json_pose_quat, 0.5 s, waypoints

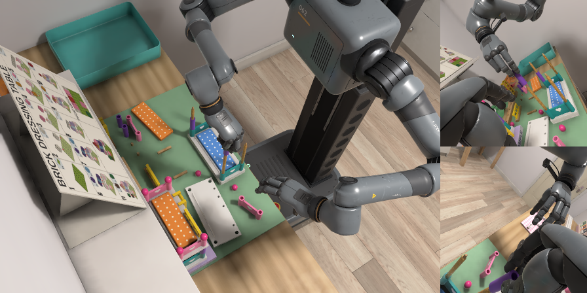R 445 96 262, 3 2 -100, -31 95 1, 9, tips 17 33 123, 25 58 124, 6 58 124, -14 43 56. L 396 308 247, 13 -32 -94, -36 87 -35, 96, tips 17 13 122, 29 -106 123, 6 -107 125, -18 -107 121. Base. Camera 860 647 1415, -29 -41 -86, -87 49 6
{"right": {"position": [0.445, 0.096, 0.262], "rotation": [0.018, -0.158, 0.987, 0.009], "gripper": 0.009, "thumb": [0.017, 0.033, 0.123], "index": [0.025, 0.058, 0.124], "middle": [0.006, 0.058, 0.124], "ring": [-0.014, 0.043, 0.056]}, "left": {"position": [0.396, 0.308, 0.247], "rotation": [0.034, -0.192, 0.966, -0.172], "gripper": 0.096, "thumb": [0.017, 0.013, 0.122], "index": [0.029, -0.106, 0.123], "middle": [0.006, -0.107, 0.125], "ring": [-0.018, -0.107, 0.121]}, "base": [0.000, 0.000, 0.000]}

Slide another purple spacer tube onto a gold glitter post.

{"right": {"position": [0.446, 0.096, 0.249], "rotation": [0.020, -0.157, 0.987, 0.010], "gripper": 0.000, "thumb": [0.018, 0.043, 0.120], "index": [0.025, 0.053, 0.123], "middle": [0.006, 0.053, 0.122], "ring": [-0.013, 0.042, 0.057]}}
